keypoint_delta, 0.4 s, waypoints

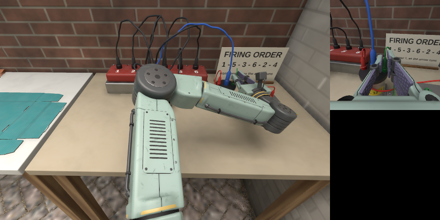R 292 319 581, -11 2 99, 99 -2 11, 10. Base. Camera 1309, 0 64 76, 100 0 0

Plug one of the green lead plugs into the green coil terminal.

R500511501511507501490508498 B500500500
